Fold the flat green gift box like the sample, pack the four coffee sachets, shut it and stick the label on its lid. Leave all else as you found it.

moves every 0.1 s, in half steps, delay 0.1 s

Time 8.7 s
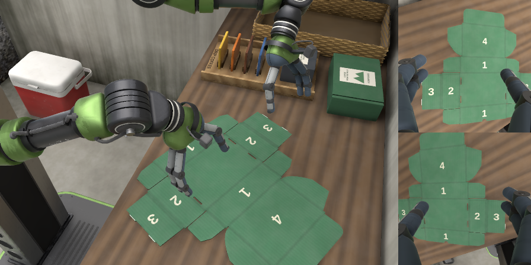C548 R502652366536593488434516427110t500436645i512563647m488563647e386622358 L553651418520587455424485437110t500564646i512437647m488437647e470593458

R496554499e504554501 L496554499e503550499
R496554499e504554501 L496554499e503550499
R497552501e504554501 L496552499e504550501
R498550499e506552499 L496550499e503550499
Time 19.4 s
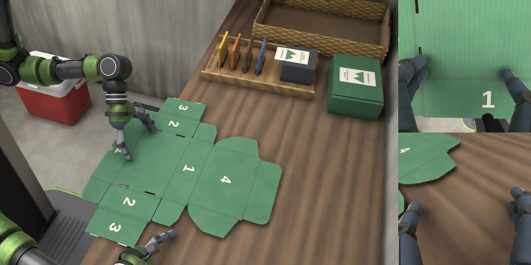C548 R489706340579550535542497410126t500425645i512574646m488574647e378662345 L453708433536592489458506409110t500564646i512437647m488437646e356665473

R517502536504488491500 L499514502
R526502554506478485500
R533502568509472480500
R536502580507468476500
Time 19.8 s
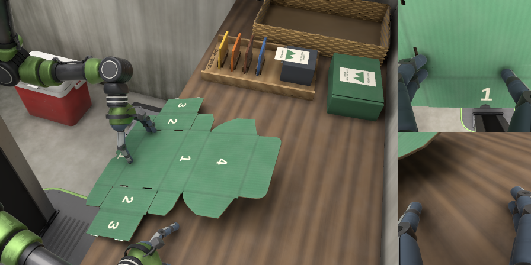C548 R492707347579545543549496413126t500425645i512574646m488574647e381661345 L453710433536592489458505409111t500564646i512437647m488437646e356665472

R535500587505468475500
R533496590499470473500
R528494587498474474500 L499500502501498498500t500501499i500498500m500499500
R516494562496482481500 L498494503500490490500
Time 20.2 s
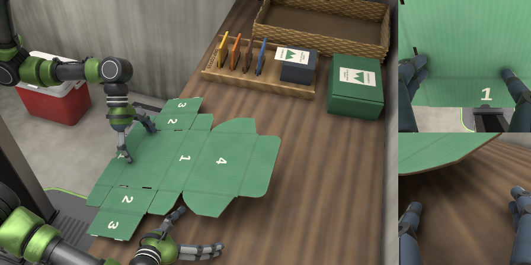C548 R499706363575531559564488425126t500425645i512574646m488574647e394655345 L453710433536592489458505409111t500565645i512437647m488436646e356665472

R506496533 L498488503496482481500t500502500
L499482502495478472500m500499500
R499496502500500500500 L504478498494476467500
L512478493493476464500
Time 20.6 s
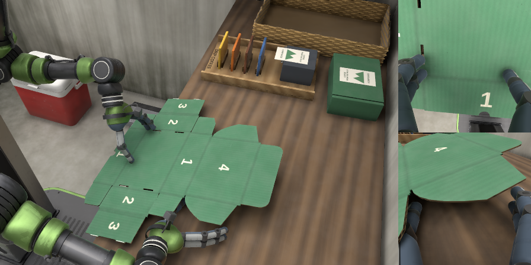C548 R500706368574528562567484427126t500425645i512574646m488574647e396653346 L454708434549587491469507405115t500567645i512435647m488435646e348662475

L518480491491478463500t500499500
L522486488491484463500
Rt500499500 L526492486492488461500
L529498486494490459500
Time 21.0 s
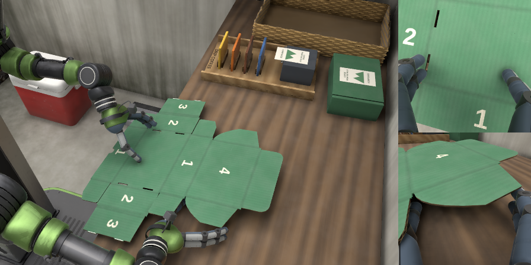C548 R500706367574528562567484427126t500425645i512574646m488574647e396653346 L458705432567574493481508402114t500566645i512435647m488435646e342659481

L529500486496492459500
Rt500500501 L526502486496496459500
R497498501499500497500 L522506488496498459500
R495490504498498489500 L514526493496504459500
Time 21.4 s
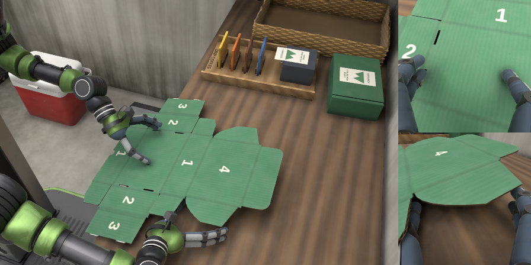C548 R500706367574528562567484427126t500424646i512574646m488574647e396654346 L463705429583556494487509401114t500566645i512435647m488435646e342658486

R491480506496496478500t500501500 L508542498500506461500
R490472508496494471500 L505542503502504472500
R489470509496492466500 Lt500500501
R492468509497492464500 Lt500500501
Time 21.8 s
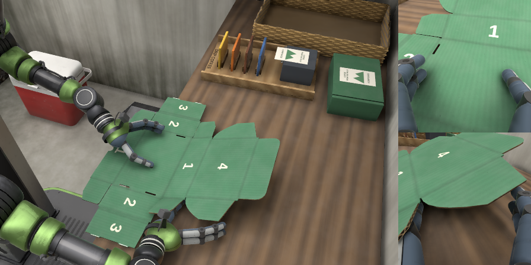C548 R499703368575520563566474429126t500427647i512574646m488574647e394655347 L464708428591540490486508401114t500566645i512435647m488435646e342658486

R492468509496492466500t500498498 L502522504509500501500
R494478506498496477500
R497486505t500498498
Rt500497499
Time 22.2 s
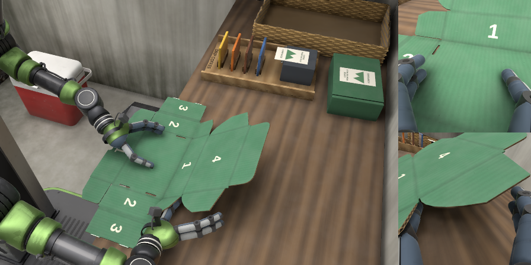C548 R498698369576507565562460433126t500427645i512574646m488574647e391657348 L465708428592539489485507401114t500566646i512435647m488435646e342658486

hold
R499498502t500497499 Lt500501500
hold
R496494502503496495500
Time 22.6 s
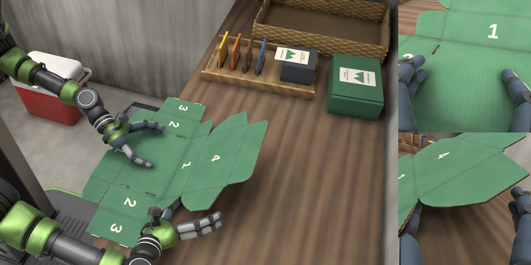C548 R498698369576507565562459433126t500425645i512574646m488574647e391657348 L465708428592539489485507401113t500565646i512435647m488435646e342658486

R493488503503492481500 Lm500501501
R491482503505488467500
R488478504505486460500t500497499 Lt500501500
R485478504505486460500
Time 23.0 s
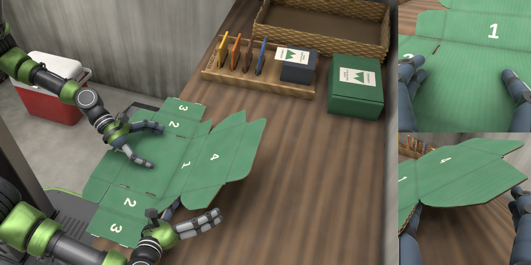C548 R497695370572494569558451435126t500425645i512574646m488574647e393655346 L465708428592539489485507401114t500566646i512435647m488435647e342658486

R481476507505486460500
R480476508504488462500
R479476510502488461500
R476476510500490461500 Lt500501500
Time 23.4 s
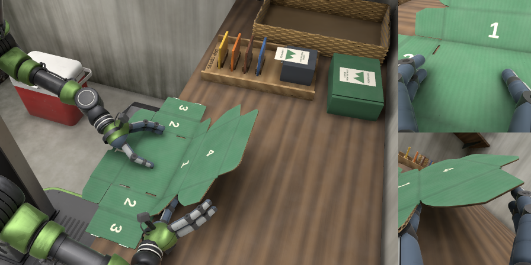C548 R494691371563476573549439438126t500425645i512574646m488574647e396653345 L465708428592539489485508401114t500566646i512435647m488435647e342658486

R475474512497490462500t500498500
R473472515491490463500
R470470519486488464500
R468470519481488463500
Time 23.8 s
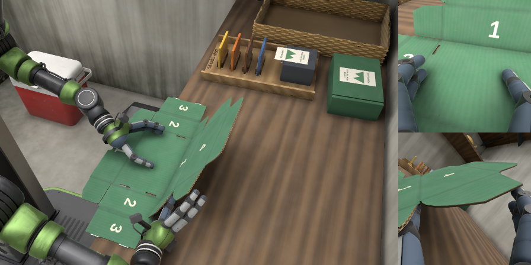C548 R490687373554467577538427443126t500423645i512574646m488574647e395654345 L465708428592539489485508401114t500566646i512435647m488435647e342658486

R465472523479488464500 Lm500500499
R464474521479488464500t500501500
R461478522479490464500
R458480522479490464500
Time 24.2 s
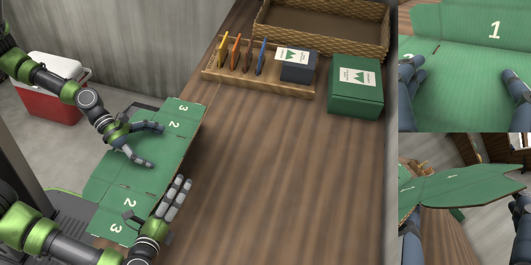C548 R485682376541467585523414455126t500423645i512574646m488574647e389657348 L465708428592539489485508401114t500566646i512435647m488435646e342658486

R457482524479490464500t500501499
R452486525477490465500
R445490528475490466500t500502500
R441496530474492468500 Lm500500501
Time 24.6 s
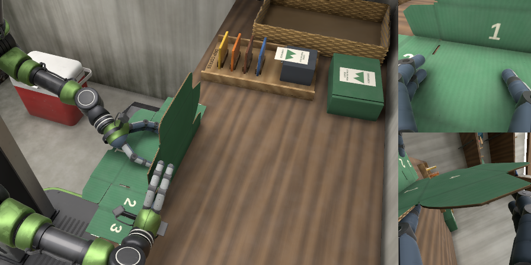C548 R477679380530471591505405468126t500424644i512574646m488574647e383661351 L465708428592539489485507401114t500566646i512435647m488435646e342658486

R437498532474492470500
R439504529477492477500
R447510525484494484500t500501501
R476512510495496497500
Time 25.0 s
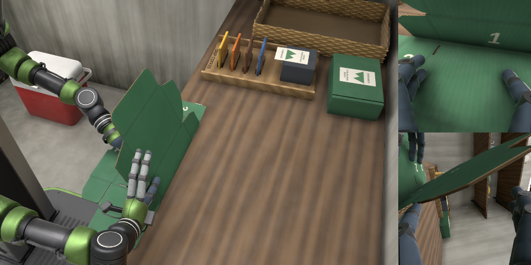C548 R467679385522480596488402483126t500426645i512574646m488574647e373665354 L465708428592539489485507401114t500566645i512435647m488435647e342658486

R518504491509500511500 Lt500501500
R550496476520504523500
R566494467526506532500t500499500
R565500469527508535500t500498499 Lm500500499
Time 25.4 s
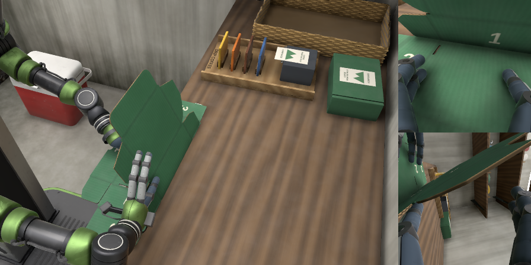C548 R470679384524477594493403478126t500427646i512574646m488574647e373665354 L465708428592539489485508401115t500567645i512435647m488435647e342658486

R558508472527508538500t500497499
R550516476526508540500
R543520479525508541500 Lt500501500
R541526482524510543500t500498499 Lt500500501
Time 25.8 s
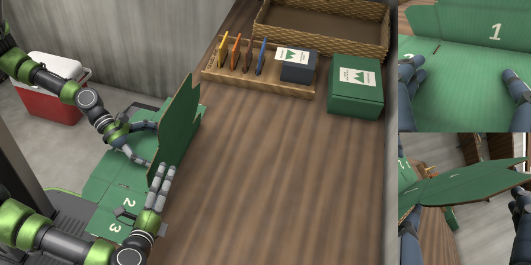C548 R481681379535468588515409460126t500425646i512574646m488574647e385660349 L465708428592539489485508401114t500567645i512435647m488435646e342658486

R537530484523510545500 Lt500500501
R534532485523510545500 Lt500500501m500500501
R533534484521508543500 Lt500500499
R531534480521508541500 Lt500500499m500501501
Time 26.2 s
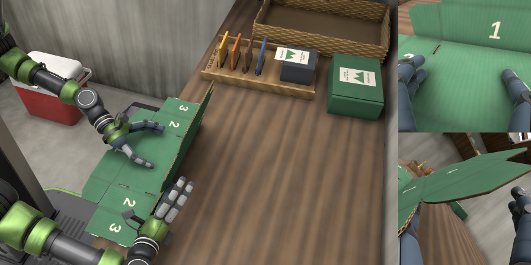C548 R487686376548467581534422447126t500424645i512574646m488574647e392656347 L464708428592539489485507401114t500566646i512435647m488435647e342658486

R528532476517508536500
R519528472511510527500 Lm500501500
R511522466504508515500t500501500
R495514458496508499500 Lt500500501
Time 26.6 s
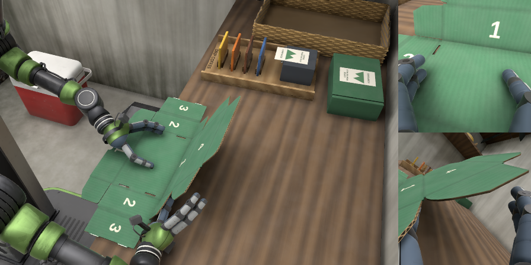C548 R491691371558470576544433440126t500424645i512574646m488574647e397652344 L465708428592539489485508401115t500567645i512435647m488435647e342658486

R477510448487506484500
R462506445479506471500
R453504444473506465500 Lt500499501
R458502455475504469500
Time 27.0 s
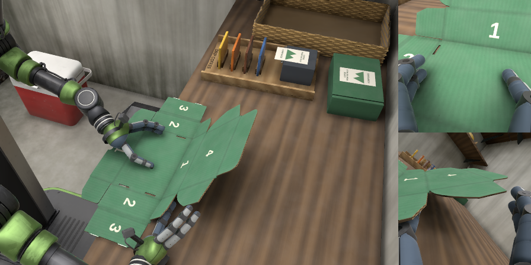C548 R487692363557470576535425444126t500425645i512574646m488574647e393654342 L465708428592539489485508401114t500566645i512435647m488435647e342658486

R475502473485502480500
hold
R498502499
hold
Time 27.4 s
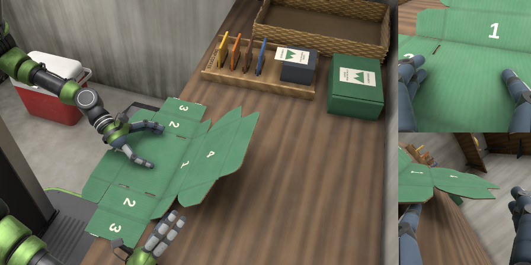C548 R482692359555470578525416451126t500425645i512574646m488574647e387658342 L464708428592539489485508401114t500566646i512435647m488435647e342658486

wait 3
R503500499 Lt500499500m500501500
R506502499
hold
R503502499
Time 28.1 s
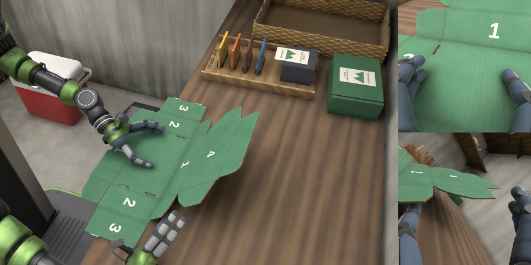C548 R482692359555470578525417451126t500425645i512574646m488574647e387657342 L465708428592539489485508401114t500566645i512435647m488435646e342658486

hold
hold
R480488508491506499500
R459476518483510496500
R443466531476514496500
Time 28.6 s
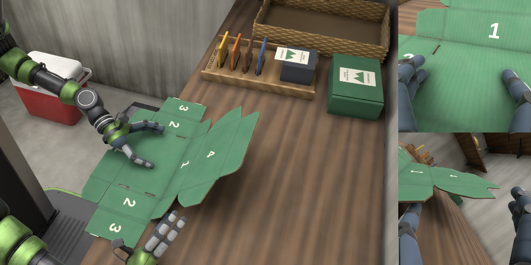C548 R481692359556472578524415453126t500425645i512574646m488574647e381661345 L465708428592539489485508401114t500566645i512435647m488435646e342658486

R440460542473516494500
R447462556468516493500
R457462570465514491500t500500501
R468468582463510490500
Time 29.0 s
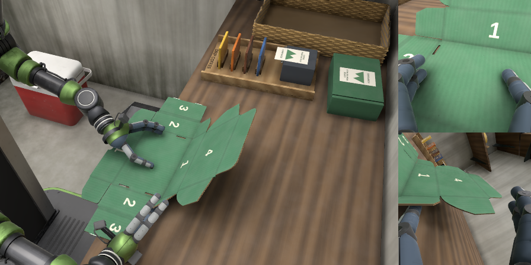C548 R472686365561482577518409464126t500425645i512574646m488574647e365667353 L465708428592539489485508401114t500566645i512435647m488435646e342658486

R479474592465508488500
R493486596463506487500
R509496600464504485500
R524506589467502488500 Lt500499501
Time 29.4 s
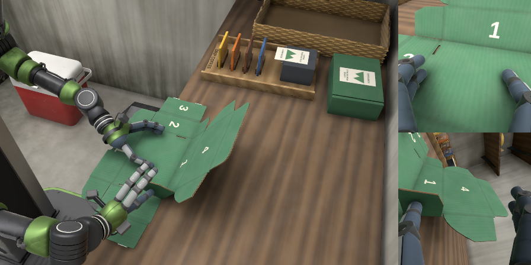C548 R468682380565495576511402484126t500425646i512574646m488574647e352669361 L465708428592539489485508401114t500566645i512435647m488435646e342658486

R534514571475500490500t500500499
R539524550483500493500
R542530534489500495500
R526520515496500499500 Lm500501501
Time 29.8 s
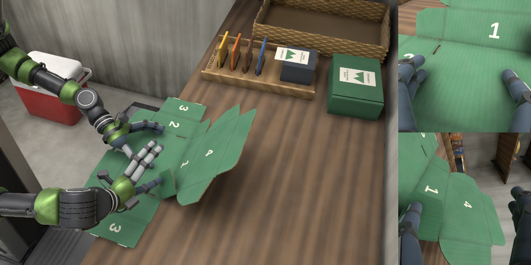C548 R473685394565504576504400502126t500425645i512574646m488574647e353669362 L465708428592539489485508401114t500566646i512435647m488435646e342658486

R498498496502500501500
R474478475509500504500
R464470456515500506500t500499500
R469476435523500508500
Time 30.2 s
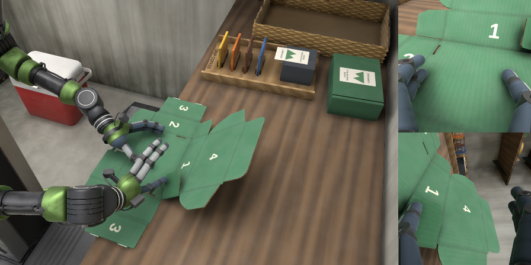C548 R473684393565503576504400500126t500425645i512574646m488574647e351669362 L465708428592539489485508401114t500567646i512435647m488435647e342658486

R481482414529500510500
R497494397535498512500
R512506385538496511500 Lm500500499
R497516418533496508500 L502512504t500498501
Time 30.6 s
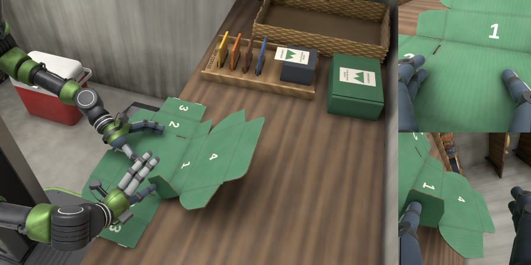C548 R469681378565494576511402483126t500424645i512574646m488574647e355669360 L465708428592539489485508401114t500567646i512435647m488435647e342658486

R458520476522498500500 L502500504
R421520531513502495500 L506488502509500511500
R401518561508504491500 L513482499510500524500
R395516569507504490500 L518478498507498536500
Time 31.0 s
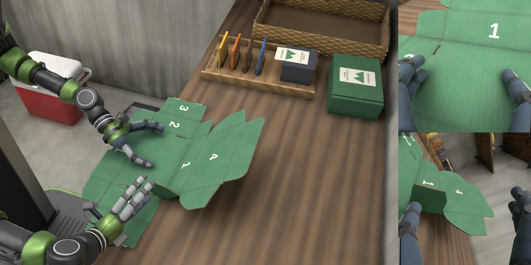C548 R463684374565484575511405470126t500424645i512574646m488574647e347669363 L465707428590542490484509402113t500565646i512435647m488436646e342658485

R394516571505504489500 L518480498507498543500t500501499
R394516568506502492500 L521486497506498545500
R394516568506502492500 L521492497507500546500
R392514567506502492500 L521496497507502546500
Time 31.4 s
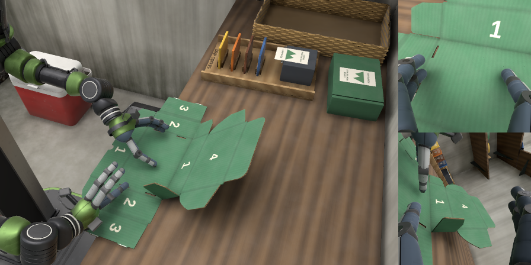C548 R447687385565479573506406467126t500424645i512574646m488574647e332668368 L468705427580560492483509402113t500565646i512435647m488436646e347661481

R392510567506504492500 L521496497507504546500
R391512564504504493500 L521498497506506545500
R393518563504504493500 L521500495506508545500
R411540556501504491500 L517504497506508538500
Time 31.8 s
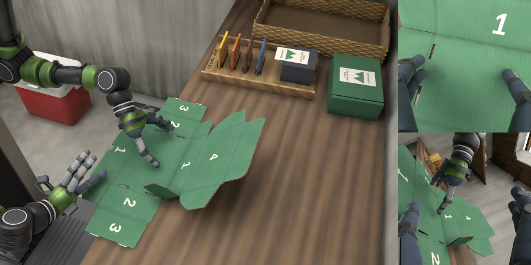C548 R429688396566474571501407464126t500424645i512574646m488574647e313663372 L471705427561579493479508403114t500566645i512435647m488436646e359666475

R438568545497506491500 L511506498505506528500
R465570530494506491500 L506518499505504518500
R484548516 L504528498504502512500
L501528498503500507500
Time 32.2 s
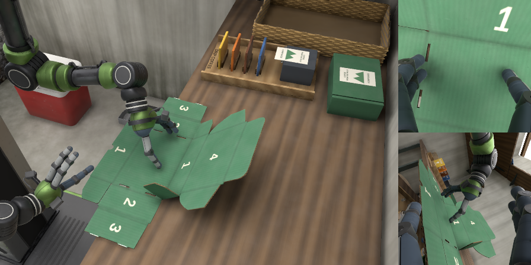C548 R417697404567471569495406465126t500424645i512574646m488574647e302658367 L473706426545589493474506404114t500566645i512435647m488436646e371669471

hold
hold
L497518501
Lt500499501
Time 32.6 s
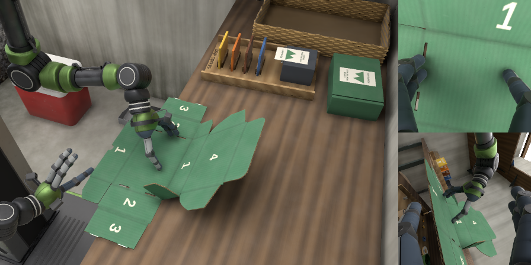C548 R416700405567471568494406466126t500424645i512574646m488574647e302658366 L473708426543590492473504404114t500567645i512435647m488435646e372669470

hold
R505500496 Lm500500501
R517502490
R530502481 Lt500499501
R539498478
